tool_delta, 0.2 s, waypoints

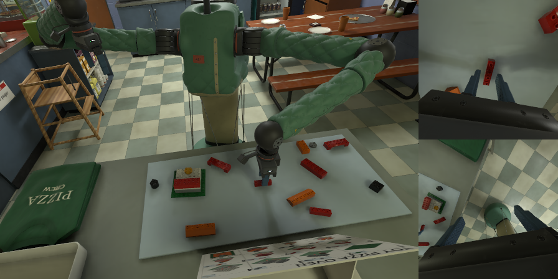R -449 330 818, 0 100 0, -73 0 68, 110. L 146 667 519, 0 100 0, -5 0 100, 34. Base. Camera 715, -5 66 75, 100 8 0

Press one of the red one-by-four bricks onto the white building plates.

R500500500500500500500 L499501512501500499500 B500500500
